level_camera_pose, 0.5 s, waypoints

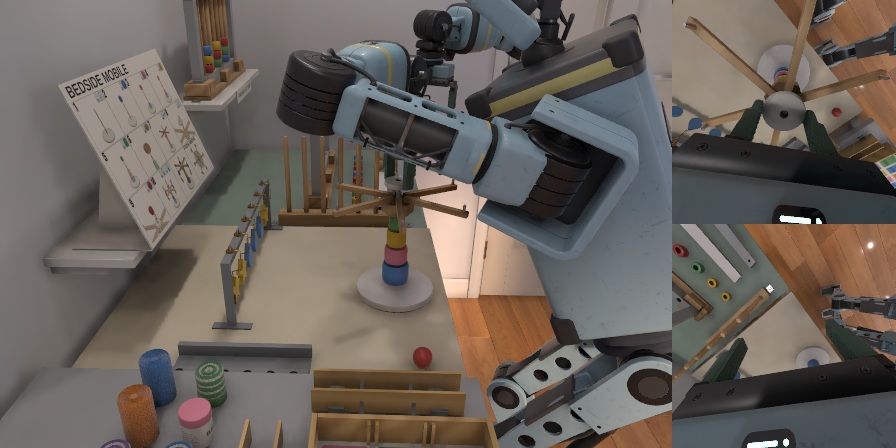R 227 331 1338, 0 100 0, 88 0 -48, 110. L 123 384 1011, 1 100 -1, 46 -1 -89, 57. Base. Camera 653, 0 43 90, 100 1 0
R557583585500600500588500452110 L531596503501600499546499411057 B500500500

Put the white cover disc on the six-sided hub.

L531601503501600499546499411047
